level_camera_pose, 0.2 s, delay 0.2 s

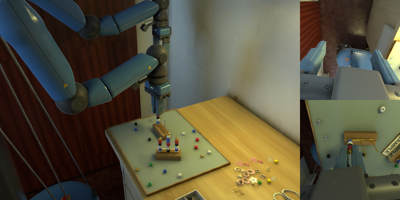R 12 596 918, 0 100 0, 59 0 -80, 11. L 37 498 1265, 0 100 0, 37 0 -93, 94. Base. Camera 695, -1 51 86, 100 3 0
R503649479500600500559500420011 L509625566500600500537500407094 B500500500

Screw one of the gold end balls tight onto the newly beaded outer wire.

R503649479500600500475500403009
